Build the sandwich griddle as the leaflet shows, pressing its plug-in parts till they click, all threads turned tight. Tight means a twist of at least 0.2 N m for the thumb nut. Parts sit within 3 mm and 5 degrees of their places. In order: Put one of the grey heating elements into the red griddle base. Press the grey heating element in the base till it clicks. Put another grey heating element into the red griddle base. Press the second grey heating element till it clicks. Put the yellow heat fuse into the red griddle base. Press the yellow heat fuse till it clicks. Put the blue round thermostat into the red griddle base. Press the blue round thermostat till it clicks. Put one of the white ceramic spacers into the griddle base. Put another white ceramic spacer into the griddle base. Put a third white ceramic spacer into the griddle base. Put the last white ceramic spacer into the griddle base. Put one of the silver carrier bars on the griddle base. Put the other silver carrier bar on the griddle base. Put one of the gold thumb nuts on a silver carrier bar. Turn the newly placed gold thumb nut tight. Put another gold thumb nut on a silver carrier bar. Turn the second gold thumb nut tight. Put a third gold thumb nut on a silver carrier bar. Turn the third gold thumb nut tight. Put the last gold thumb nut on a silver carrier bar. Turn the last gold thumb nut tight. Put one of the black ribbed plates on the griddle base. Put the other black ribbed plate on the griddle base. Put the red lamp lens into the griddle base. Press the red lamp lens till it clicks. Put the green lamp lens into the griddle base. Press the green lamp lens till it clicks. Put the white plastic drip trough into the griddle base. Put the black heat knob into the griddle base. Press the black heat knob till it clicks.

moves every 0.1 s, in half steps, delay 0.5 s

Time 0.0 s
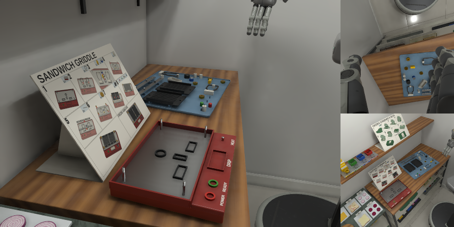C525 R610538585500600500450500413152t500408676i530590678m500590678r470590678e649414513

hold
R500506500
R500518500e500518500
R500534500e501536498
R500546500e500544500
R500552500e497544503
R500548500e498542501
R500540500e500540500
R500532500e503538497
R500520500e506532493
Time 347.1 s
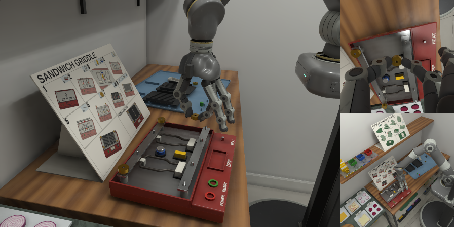C525 R520579418500600500590500456018t500477676i530595676m500518678r470598675e581445459

R482500390499450502500
R484510405499460502500
R489520425498470501500
R493524457498484501500
R495520480499494502500
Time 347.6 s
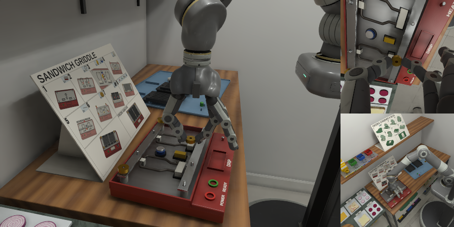C525 R515579385500600499600500506018t500477676i530595676m500518678r470598675e570458446

R500512494
hold
hold
hold
R498504499
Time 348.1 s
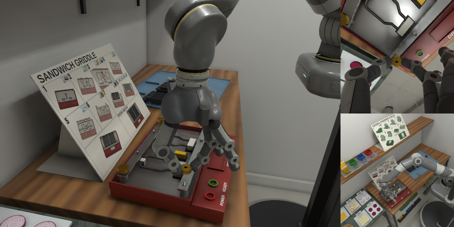C525 R512583365500600499594500535018t500477676i530595676m500518678r470598675e566470435

R498510499
R499514502
R499514502
R500514500
R500512500
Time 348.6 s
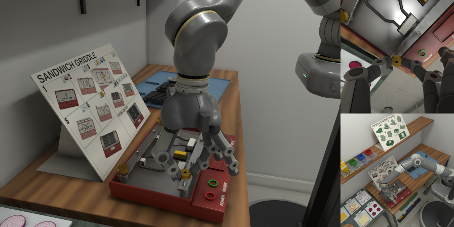C525 R512584365500600499594501535018t500477676i530595676m500518678r470598675e565470435

hold
hold
R500502500498546499500
R500502500499590498500t500510497i500499500m500485494r500499500
R500500500501604498500
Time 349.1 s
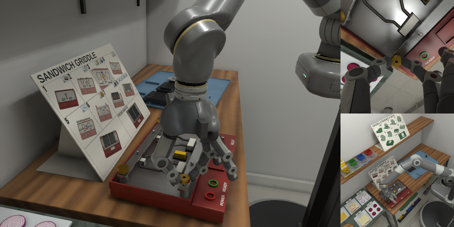C525 R511588364500600499594501535018t500477676i530595676m500518678r470598675e564472434

R500500500501606498500e522490471
R500500500500606500500m500484494r500498501
R500500500500606500500
R500500500501604498500
R500500500501604498500
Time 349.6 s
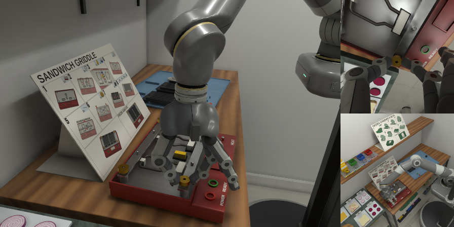C525 R512589364500600499600500492018t500477676i530595676m500518678r470597676e566471431

R500500500501606498500
R500500500500606500500
R500500500500604500500
R499500502498604499500
R498500501499604498500
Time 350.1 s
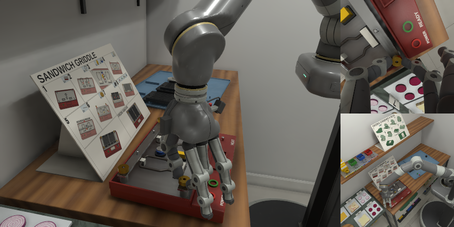C525 R511589364500600499546499411018t500477676i530594676m500519678r470595676e572469424

R499500502501604498500
R499500502500606500500
R499500502500604500500
R499500502501604498500
R499500502501604498500e525508469
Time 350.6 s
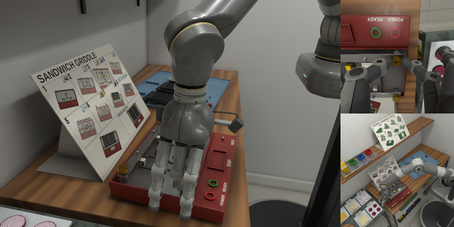C525 R511589364500600499449499414018t500477676i530594676m500519678r470595677e577469418

R499500502500604500500
R499500502500604500500
R499500502500606500500
R499500502500604500500
R501500502500604500500
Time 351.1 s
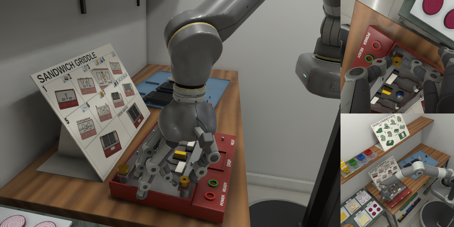C525 R511589364500600499400500498018t500477676i530594676m500519678r470595677e583470411

R501500502500604500500
R499500502500606500500
R500500500501606498500t500508497m500488496
R500500500501606498500t500503499m500496499
R500500500500598500500t500499500m500501500e525522469
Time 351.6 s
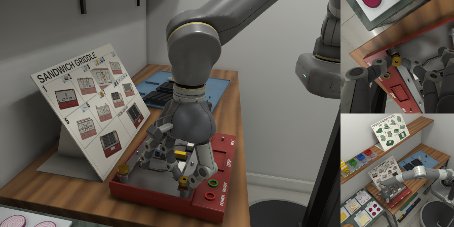C525 R511589365500600499444501583018t500477676i530594676m500518678r470595677e589472403

R500500500500560500500t500498500m500502500
R499500502500520500500t500497500m500503500
R499500502t500495500m500503500
R502500501t500495500i500514493m500505500r500514492
Rt500497500i500520489r500522487
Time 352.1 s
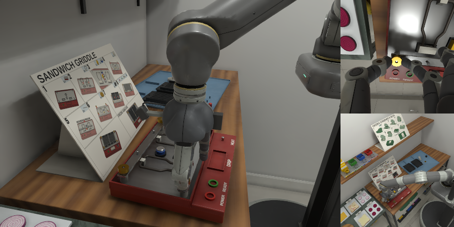C525 R511589365500600499541501591020t500476676i530594676m500519678r470595677e596477396

Rt500499500i500522486r500523485
Rt500501500i500516489r500515489
R502500501i500511492r500509493
Ri500506495r500505496
R501500498r500503498
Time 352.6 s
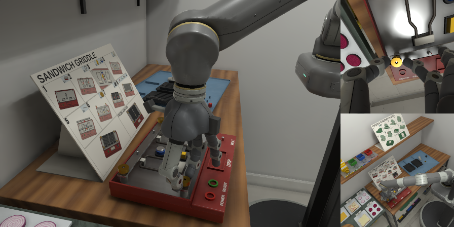C525 R511589365500600499556501583030t500471676i530602673m500524678r470602673e596478395

Ri500502498
Ri500503497r500501499
R499500502500476500500
R499500502500434500500i500504496
R499498502499404502500
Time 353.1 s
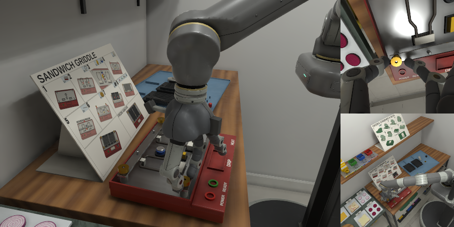C525 R512589365500600499556501583032t500471676i530622659m500526679r470624658e596478395

R499498502499396502500
R502496501500396500500
R501498498500396500500
R500498500499396502500
R499500502499396502500
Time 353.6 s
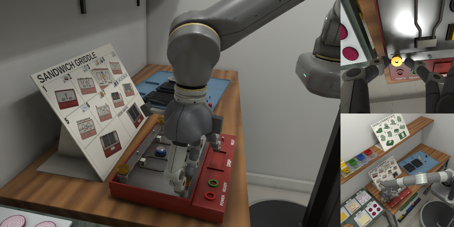C525 R511589365500600499526501597032t500471676i530622660m500526679r470624657e594475398

R500498500500396500500
R500500500500398500500e482494522
R500500500500396500500
R502498501499396502500
R499498502499396502500
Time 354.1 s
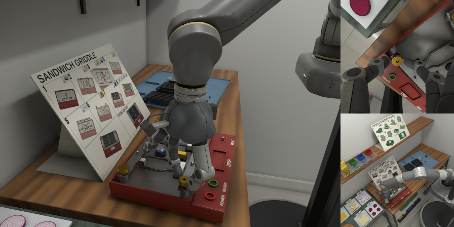C525 R511588364499600499432501573032t500471676i530622659m500526679r470624657e587470406

R499500502500398500500
R500500500500398500500
R500500500499396502500
R500500500499396502500
R500500500502396501500
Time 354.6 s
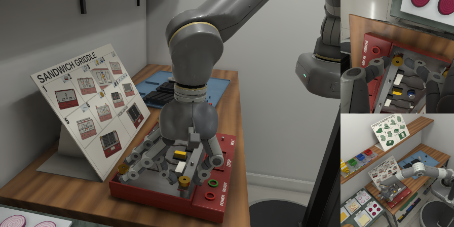C525 R511588364500600499402499482032t500471676i530622659m500526679r470624657e581468413

R500500500502398501500
R500500500499398502500
R501500502499396502500
R499500502500396500500
R500500500500396500500e485506517
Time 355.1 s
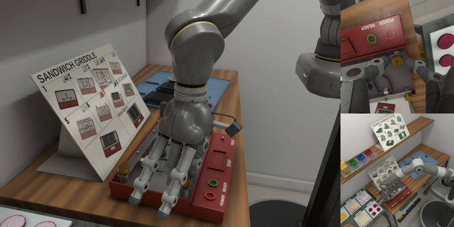C525 R511588364500600499472499404032t500471676i530622659m500526679r470624657e575468421

R500500500500396500500
R502500499499396502500
R500500500499398502500
R500500500500398500500t500506500i500503497m500494500
R500502500500396500500
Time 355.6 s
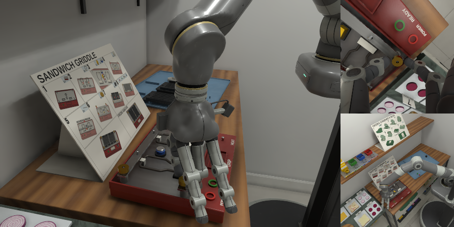C525 R511588364500600499557499418032t500471676i530622659m500526679r470624657e570469427

R500502500499420502500t500506500m500494500
R500500500499464502500t500501500m500498500
R500500500500494500500t500504498i500502498m500493497r500499501
R500500500t500507497i500499501m500487495r500495504
R500500500500528500500t500510496i500495504m500484493r500493506
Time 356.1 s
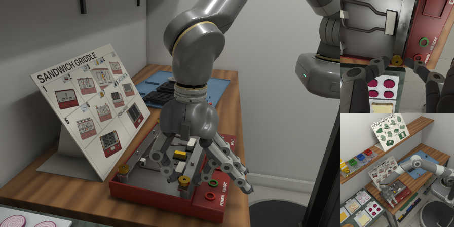C525 R511588364500600499600500504026t500474676i530622660m500524679r470624657e565472433

R500498500500568500500i500493506r500493506
R500498500501596498500t500510497i500492506m500484494r500492506
R500498500501604498500i500493505r500492506
R500498500500604500500r500492506
R500498500500604500500i500499501r500492505
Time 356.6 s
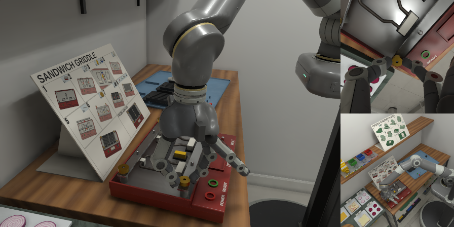C525 R511589364500600499598500521019t500478675i530619662m500520678r470620661e565472433

R500498500501602498500
R500498500501602498500
R502498501500604500500r500496502
R502498501500604500500r500495503
R502498501498604499500e524494473
